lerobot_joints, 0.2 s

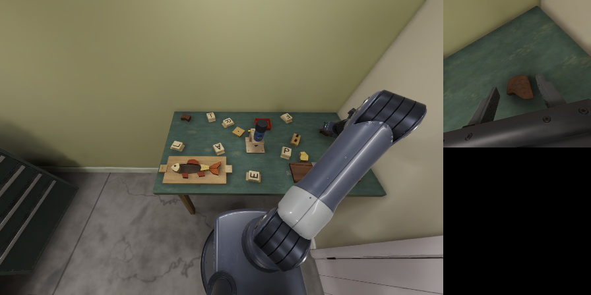R joints 45 58 68 -128 -24 -72, 588 -431 42, 64 -19 -74, -28 -96 0, 63. Torso joints 517. Base. Camera 14 151 673, 58 -1 -81, -1 -100 0
{"j1.pos": 45.3, "j2.pos": 57.9, "j3.pos": 68.4, "j4.pos": -127.6, "j5.pos": -24.1, "j6.pos": -72.1, "grip.pos": 57, "t1.pos": 517.3, "forward.pos": 0.0, "left.pos": 0.0, "turn_left.pos": 0.0}

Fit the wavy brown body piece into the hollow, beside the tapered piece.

{"j1.pos": 45.3, "j2.pos": 59.0, "j3.pos": 68.3, "j4.pos": -125.6, "j5.pos": -23.4, "j6.pos": -74.2, "grip.pos": 57, "t1.pos": 517.4, "forward.pos": 0.0, "left.pos": 0.0, "turn_left.pos": 0.0}
